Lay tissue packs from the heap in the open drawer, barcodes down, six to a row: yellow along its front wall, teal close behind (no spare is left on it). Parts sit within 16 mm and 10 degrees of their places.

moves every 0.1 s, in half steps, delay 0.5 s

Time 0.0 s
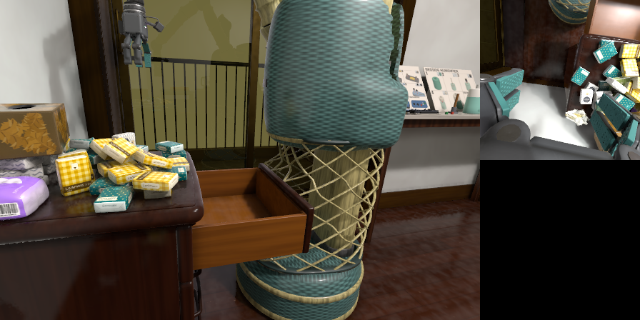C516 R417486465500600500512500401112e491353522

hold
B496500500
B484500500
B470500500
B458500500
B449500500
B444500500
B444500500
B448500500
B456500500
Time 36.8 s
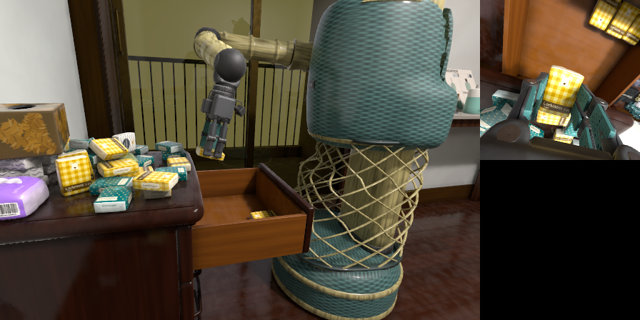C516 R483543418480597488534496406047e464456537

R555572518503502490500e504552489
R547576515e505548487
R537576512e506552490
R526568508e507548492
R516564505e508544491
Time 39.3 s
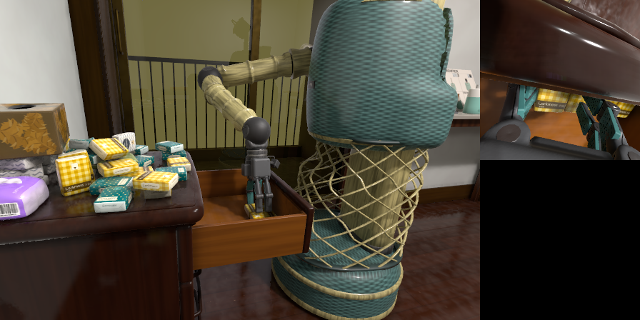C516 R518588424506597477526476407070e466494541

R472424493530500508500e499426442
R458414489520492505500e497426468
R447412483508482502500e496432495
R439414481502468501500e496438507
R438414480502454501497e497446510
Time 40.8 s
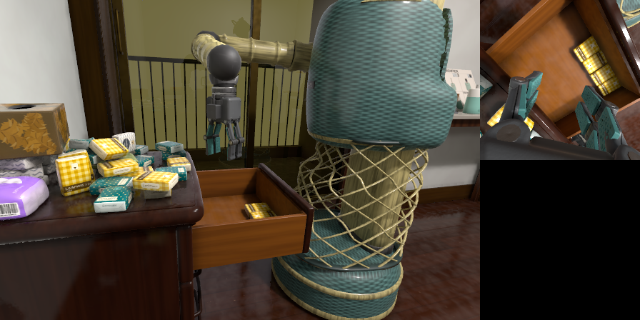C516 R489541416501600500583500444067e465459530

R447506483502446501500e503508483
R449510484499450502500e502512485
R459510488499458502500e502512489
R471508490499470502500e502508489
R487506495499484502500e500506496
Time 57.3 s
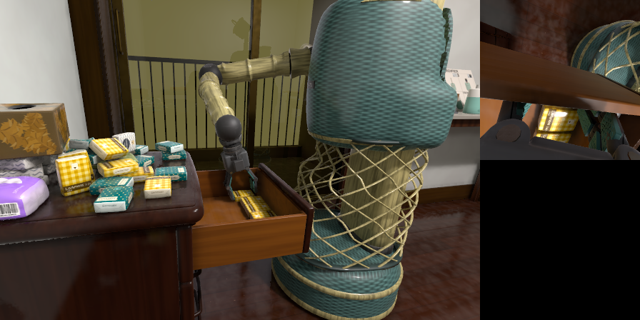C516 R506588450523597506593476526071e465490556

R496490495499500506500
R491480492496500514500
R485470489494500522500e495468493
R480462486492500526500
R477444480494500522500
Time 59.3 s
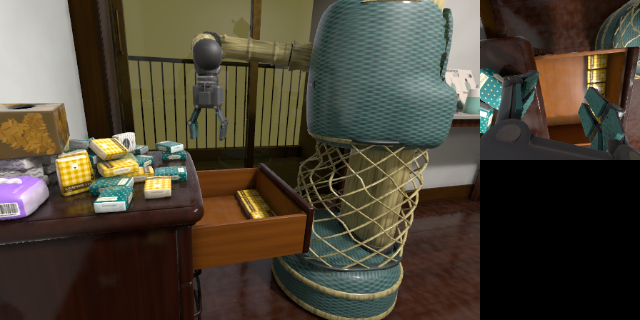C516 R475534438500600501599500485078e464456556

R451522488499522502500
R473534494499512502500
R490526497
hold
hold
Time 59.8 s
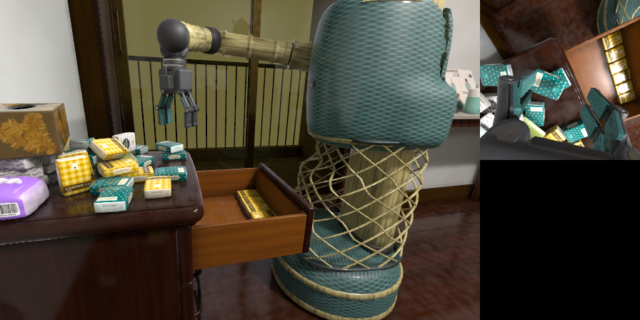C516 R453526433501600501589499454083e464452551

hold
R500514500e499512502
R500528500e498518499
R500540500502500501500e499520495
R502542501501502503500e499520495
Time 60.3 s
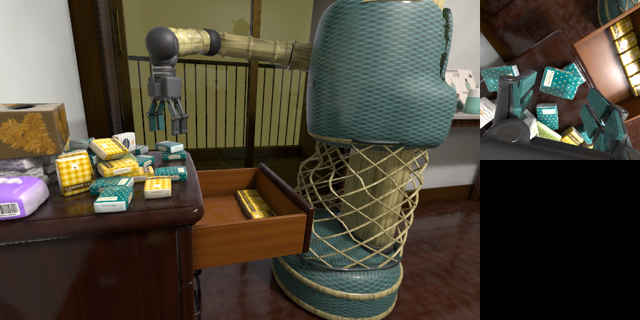C516 R448531431501600500585499447083e464454549

R502538501e498524499
R499528502
R500516500
hold
hold
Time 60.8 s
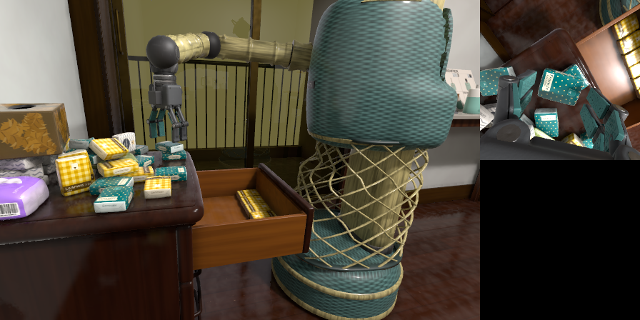C516 R448537432500600501585500447083e464457548

R500500500500500500482
hold
hold
R500500500500500500497
hold
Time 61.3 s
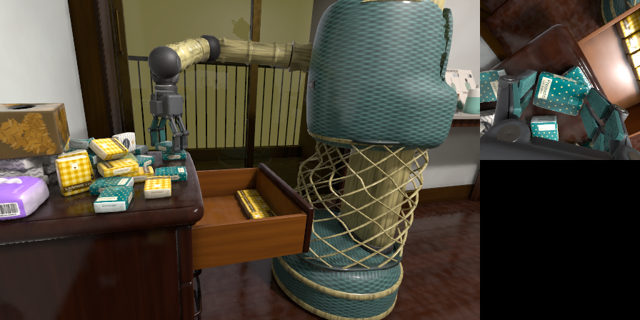C516 R448543432499600501584501446083e463461548

hold
R502496501
R502480501
R500460500
R501446498e502474501
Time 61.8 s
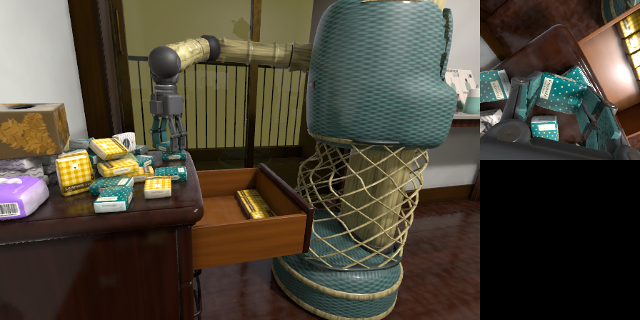C516 R448543432499600501584501446066e463460548

R501444498e502476501
R500466500e501484505
hold
hold
hold
hold
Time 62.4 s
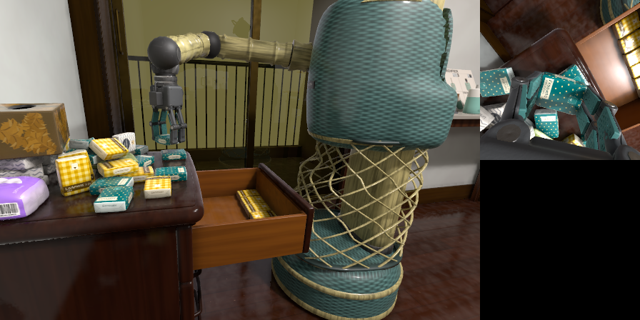C516 R448535432499600501584501446066e464456548

R505478496500498500500
R511456488500494500500e503474490
R529440473502488501500e505472484
R548438461500482500500e505472468
R559440449500476500500e507468460
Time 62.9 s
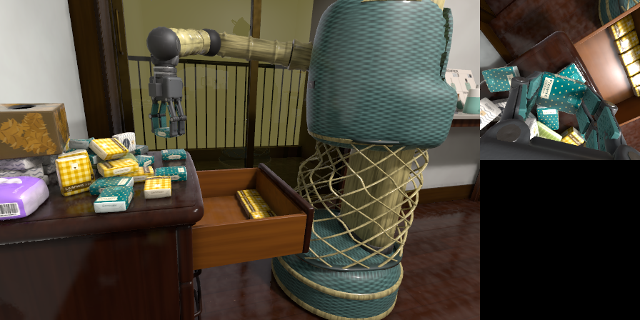C516 R448531432500600500584501446066e464454549

R568446442500472500500e508472449
R570448439500472500500e510476443
R570452439500470500500e511478441
R573464438501468498500e513482438
R576480435501468498500e513492434
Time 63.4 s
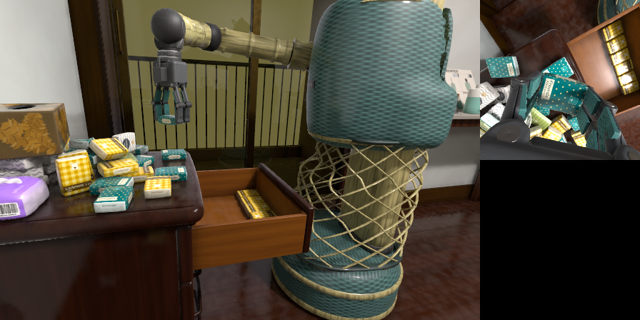C516 R454519426499600500589501454066e465448545

R574510436500468500500e512508431
R568542442500470500500e510524439
R554570455498474499500e506542450
R540586467498478499500e502552460
R530596476498484499500e501554470
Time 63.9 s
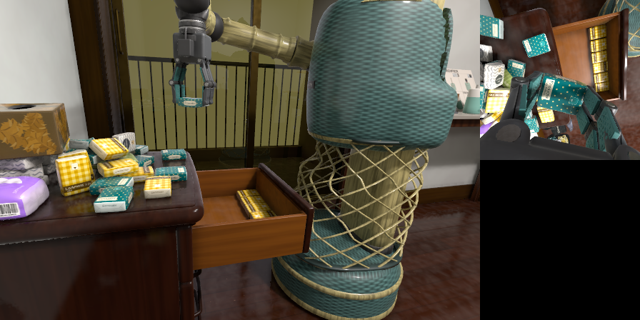C516 R473506410499600500598501480066e468441529

R525600480498486499500e502556473
R524600482500486500500e503558474
R523600481500488500500e506556469
R523600481500488500500
R523598481498488499500
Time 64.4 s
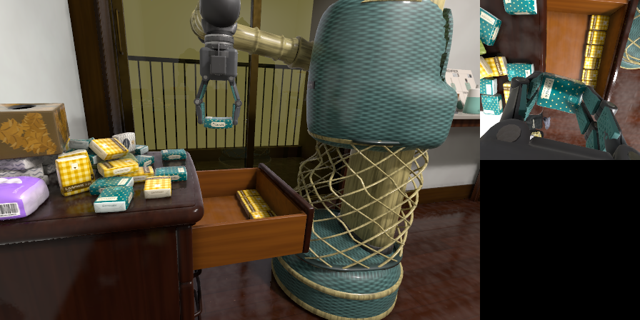C516 R489519396499600501600501507066e470449513

R525596480497488501500e511562472
R525592480499492502500e513566473
R526590478500494500500e517558466
R526584476e519550467
R527578474e522550466
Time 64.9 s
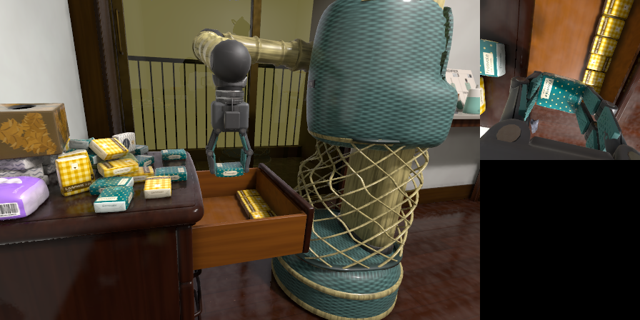C516 R496547390500600501598500519066e472464504

R526574476e522548469
R521564480e519538474
R510548487e513530485
R505538496
R501532498497500501513
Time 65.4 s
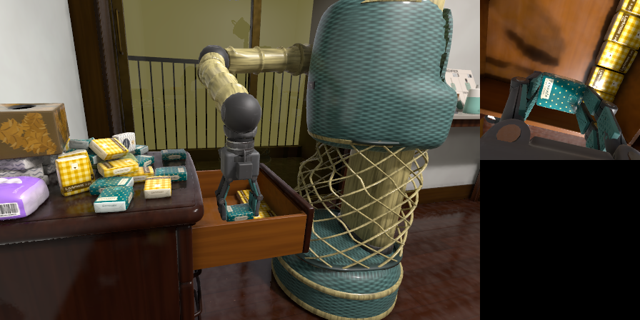C516 R503573384500600501596499527066e476480495

R501520498
R500506500
hold
R500498500501500498500
R498492499505500484500
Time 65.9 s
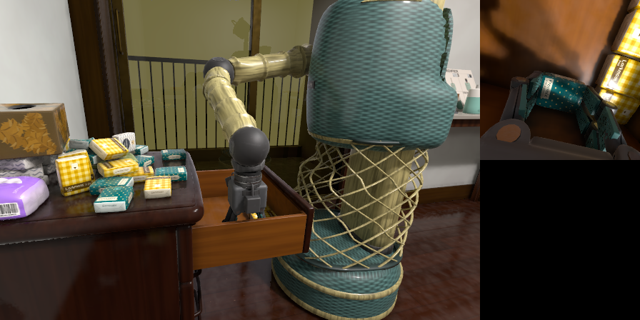C516 R507589380500600501596500527066e481490489

R496484500507500472500e500528507
R499484502508500470500e502536513
R505488503508500474500
R511492504505500484500
R518498506
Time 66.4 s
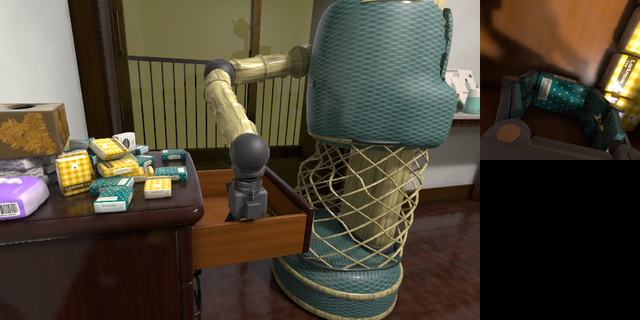C516 R507591379500600500596500527079e481491488

R520500505
R517500503
R510500503
hold
hold
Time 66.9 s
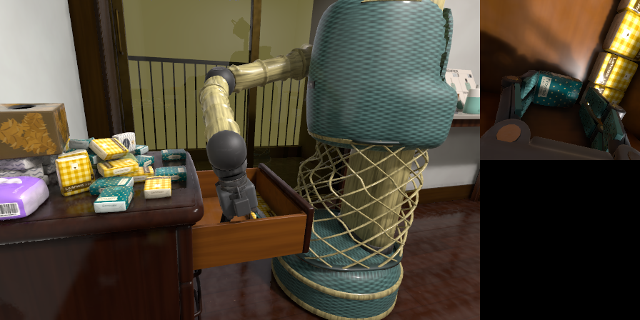C516 R508588380523597506594476526079e482497491

hold
R500490500499500506500
R498480503496500514500
R495474504495500520500e489458503
R490466506493500524500e488454505
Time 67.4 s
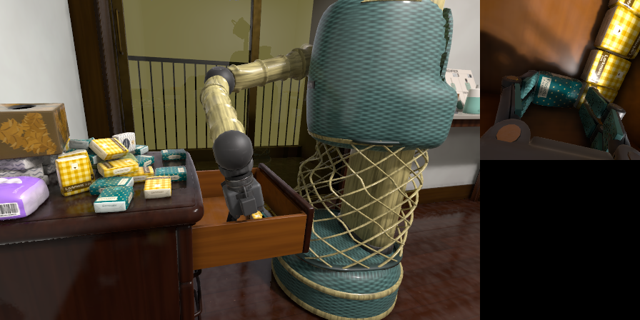C516 R511588381523597506594476526079e481497491

R484446507493500524500e485444510
R477426508494500518500e484434512
R472414505497500510500e485436514
R468408500e486446520
R470404496498500499500e489452515
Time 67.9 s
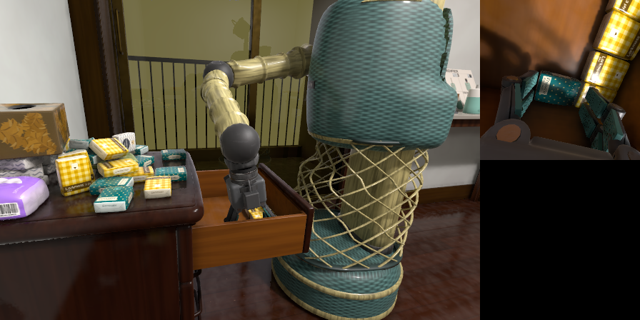C516 R511585381514599504595486526079e480491491

R470402492497500498497
R471402490e493454512
R470400488497502498496e495458513
R465408485494502499500e497456510
R455416481494500499500e499464506
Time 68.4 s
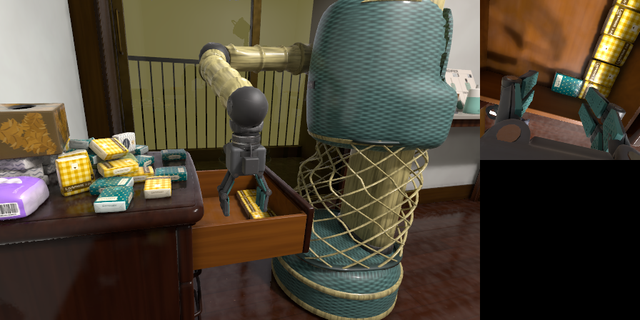C516 R504564383500600499596500527079e476475495

R441428475494502499500e500478504
R427446470492502498496e501488498
R419472468492502498500e502504497
R413494466491502499500e503516490
R412512465489502498500e505524484
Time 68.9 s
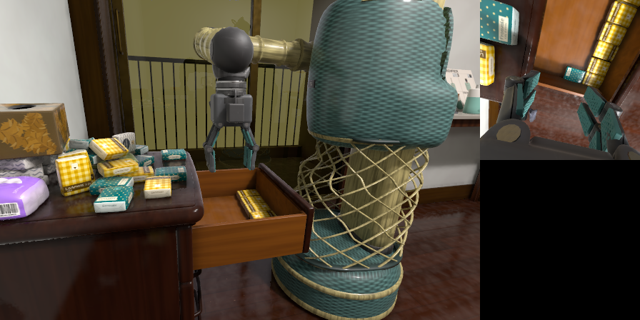C516 R496537380501600495597500526074e474462499

R416524466489502498496e507530481
R418530467491502499500
R418532467491502499500e512536470
R422532467490502501500
R427532470492502502497e518536464
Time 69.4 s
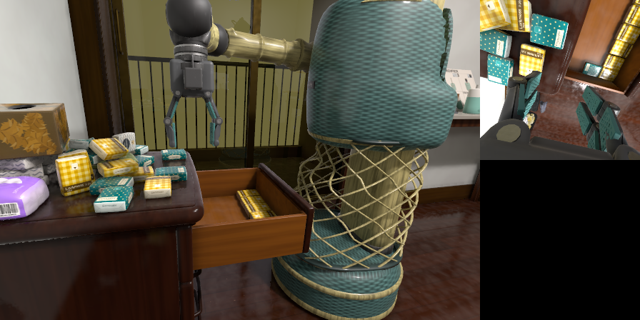C516 R476525372503599488597500525070e474460498

R442524476493502500500
R457520482495502501500
R477512491
hold
R501500498
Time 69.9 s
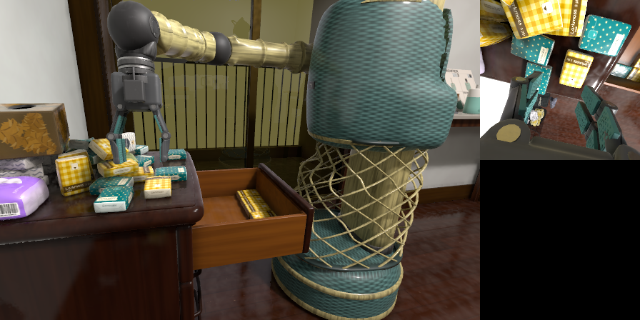C516 R451533362506598479597499523065e479471488

hold
R501502498
R501512498
R503526495500502500500
R502536492
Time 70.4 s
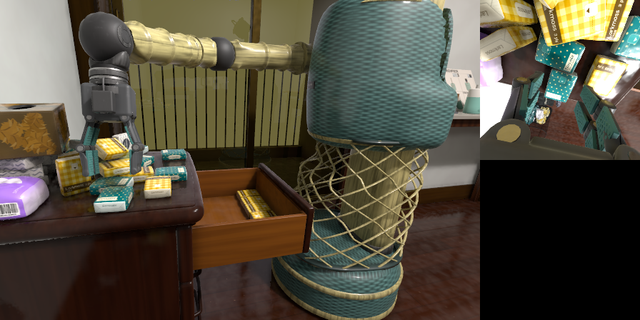C516 R443537359505597477597500522063e481473485

R503538490502502501500e512524484
R505534491e511524485
R504526493502500501500
R501514498
hold
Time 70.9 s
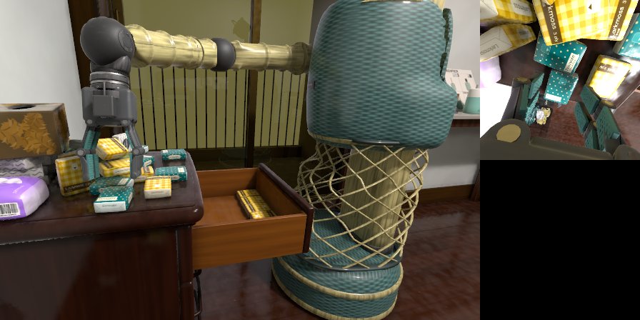C516 R443539358505597477598500522063e482474484

hold
R500498500500500500482
hold
hold
hold
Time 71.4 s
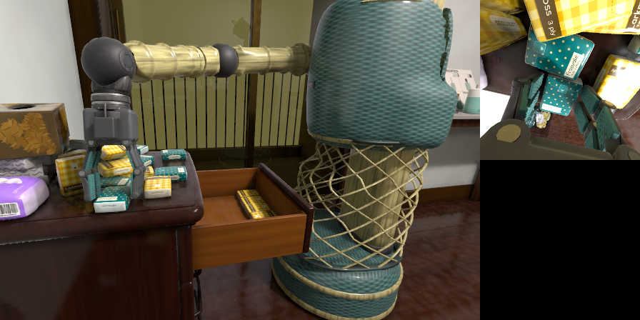C516 R444547356504597478598500521063e484479481

R500498500
R500480504
R499460509
R497446512
R496446514e487474518
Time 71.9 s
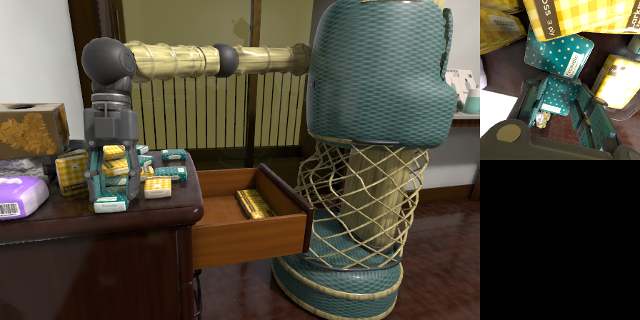C516 R444547356504597478598500521047e484479481

R498468508
R499490502
hold
hold
hold
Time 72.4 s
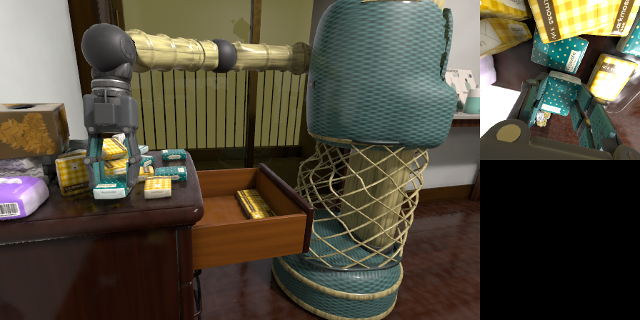C516 R444540358504597478598501521047e482474483

hold
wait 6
R507480508500506500500
R519462520500514500500
R542460536500528500500e467468562
R569470544498542499500e463466576
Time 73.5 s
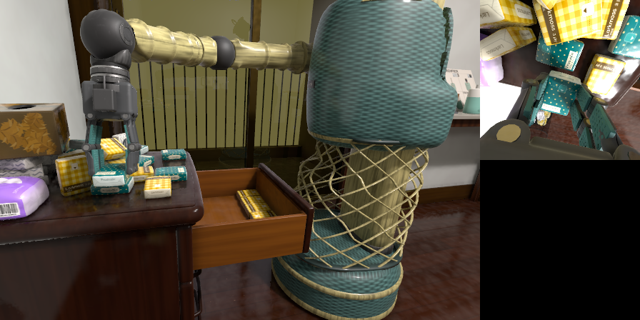C516 R444536359504597478598500521047e481472485

R585482549498552499500e468460572
R592488553499558497500e476460562
R595496552499560497500e484460548
R595504552501560498500e491462536
R593514551502560497500e496470519
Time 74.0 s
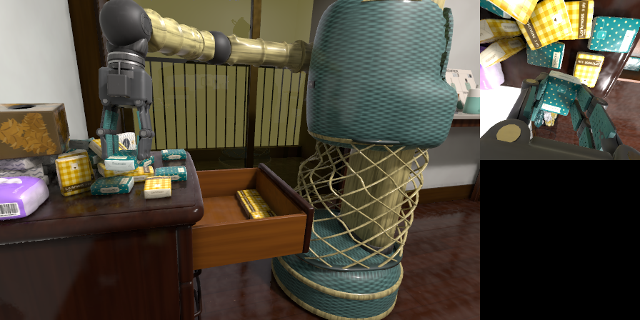C516 R450529364500597477600501505047e477467492

R591524550500562496500e498478511
R584542546499560497500e501494498
R575560543501556498500e504510486
R565578535501552498500e504526481
R553588528501546498500e505540475
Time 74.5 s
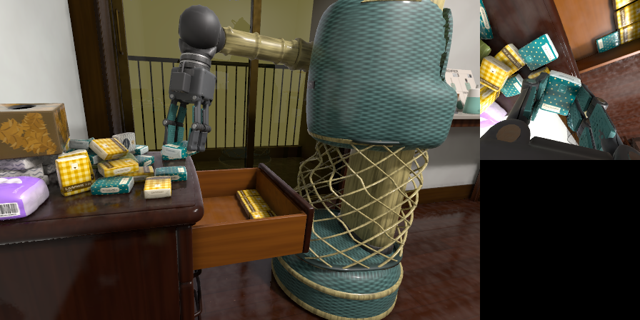C516 R475528378487597479588501452047e471456508

R543592525501538498500e506548473
R539594525500532500500e507548476
R535594523500526500500e505554480
R530590520500520500500e505558487
R524588518e505556491
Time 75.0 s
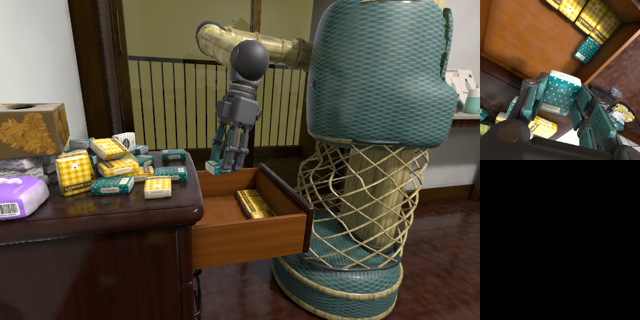C516 R496543390479597487551500414047e471456508

R521588516500504500500e506550490
R515580511e507548492
R512568507e508542491
R508554502e507532492
R505542499500498500512e506528494
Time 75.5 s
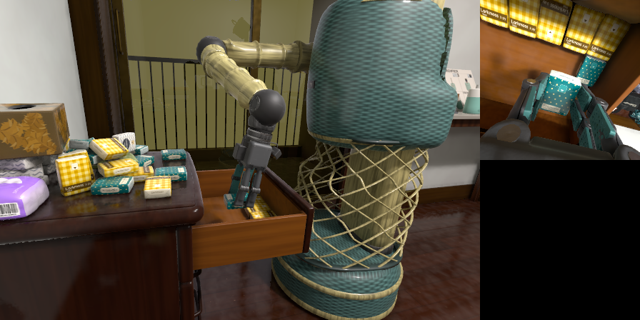C516 R505569396476597493527500404047e472470503

R499522497
R500506500500500500500
hold
R500498500501500498500
R498498499504500486500
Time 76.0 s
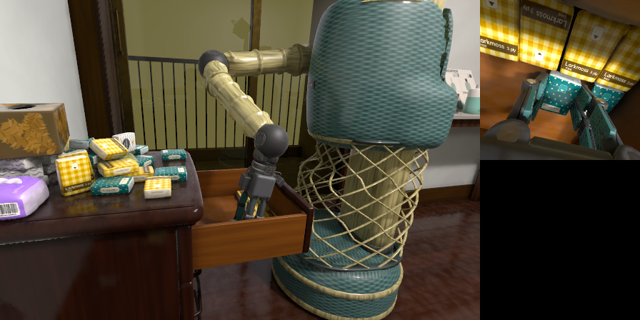C516 R508589398476597494526500403048e474482500

R497496498503500474500
R493492500494498471500e483526553
R494490503482496471500e479534573
R497490501476496474500e480536579
R498488492474498481511e487536566
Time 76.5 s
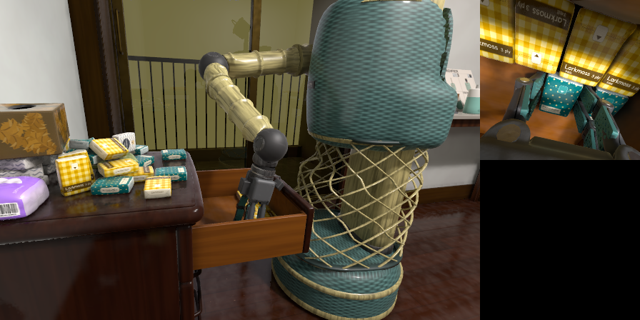C516 R508590398478597494526500404059e475484500

R501494478484500488500
R506498466493500496500
R506502473
hold
hold
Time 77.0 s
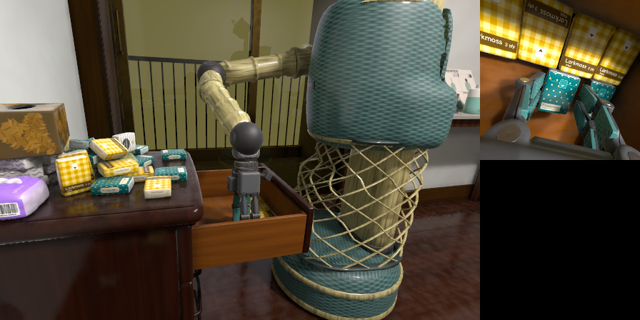C516 R507588397503598482527482405059e471491514

hold
hold
hold
R499484502512500503500
R495466501524500507500e507458451
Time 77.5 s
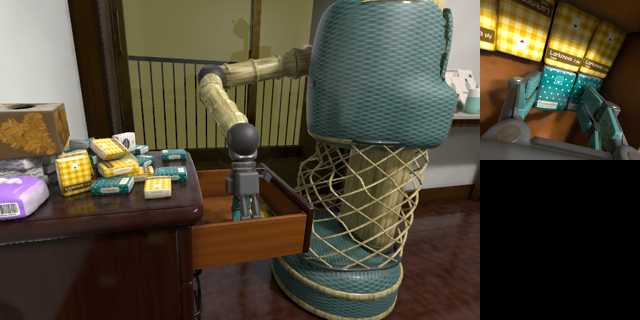C516 R507588392506597477526476407070e471494515

R488442497529500510500e509440445
R479422500530498508500e510430443
R473406498520492505500e502426473
R467400497508484502496e496436495
R462400499503472502500e492444514
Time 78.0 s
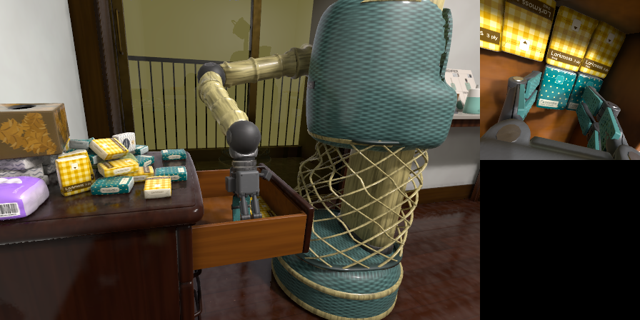C516 R507585392505598483527482405070e471492513

R460402498502462501493e493446512
R459402495500452500500e495446513
R459408495500446500496e495452516
R454420496500444500500e498460508
R452436495500444500497e499472506
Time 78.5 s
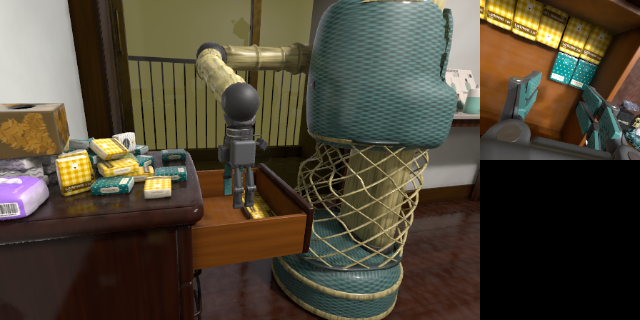C516 R500562392500600500536500407067e472475504

R450452494500442500500e499484506
R447468495502442501496e500492504
R447480495502444501500e501496498
R450490494500444500497e500504500
R447498495499444502500e499510502
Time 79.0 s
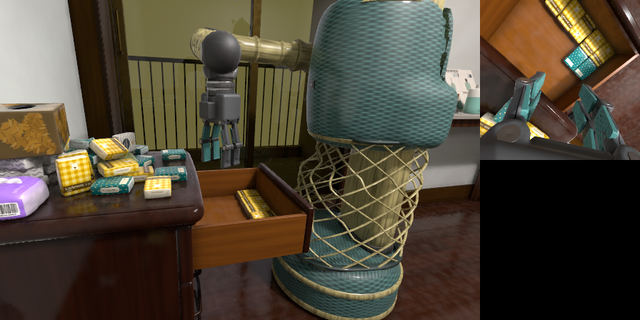C516 R489538391501600500575499434057e470461508

R447504495499446502496e500508496
R450508494500448500500e501512494
R452508495500450500500e501514494
R460506498499460502500e500510496
R471502497499470502500
